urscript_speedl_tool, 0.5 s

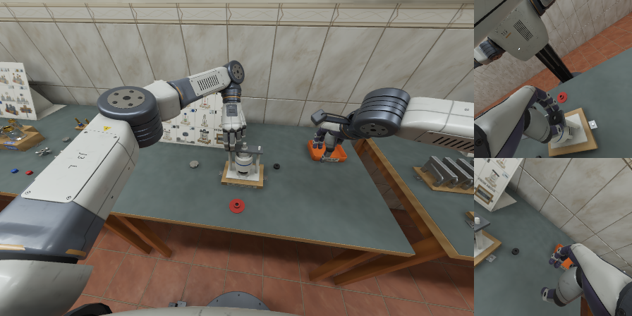R 274 349 381, 0 100 0, 13 0 99, 49, tips 15 15 124, 24 79 125, 6 79 125, -10 40 66, -22 39 59. L -27 364 441, 1 100 -1, -8 1 100, 24, tips 16 -26 125, 24 -66 125, 6 -64 125, -10 -40 66, -21 -39 59. Base. Head 3 45. Camera 541, 0 70 71, 100 0 0

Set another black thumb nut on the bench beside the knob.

speedl(in_tool([0.000, 0.000, 0.000, 0.00, 0.00, 0.00]), a=5) # right
rq_move(125) # right
set_thumb([0.000, 0.000, 0.000]) # right
set_index([0.000, 0.000, 0.000]) # right
set_middle([0.000, 0.000, 0.000]) # right
set_ring([0.000, 0.000, 0.000]) # right
set_little([0.000, 0.000, 0.000]) # right
speedl(in_tool([0.001, 0.000, -0.001, 0.01, 0.00, 0.06]), a=5) # left
rq_move(234) # left
set_thumb([0.001, -0.010, -0.002]) # left
set_index([-0.001, 0.007, -0.003]) # left
set_middle([0.000, 0.001, -0.002]) # left
set_ring([0.000, 0.000, 0.000]) # left
set_little([0.000, 0.000, 0.000]) # left
set_base([0.000, 0.000, 0.000])
set_head([0.00, 0.00])
